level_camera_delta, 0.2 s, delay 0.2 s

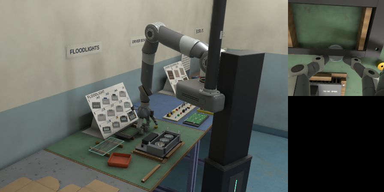R 31 799 1743, 0 100 0, 51 0 86, 34, tips 0 -30 176, 30 125 157, 0 28 178, -30 124 157. Base. Camera 830, 1 31 95, 100 -4 0

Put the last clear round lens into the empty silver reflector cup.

R500500500500500500487t500509500i500501500m500497499r500500500 B500500500
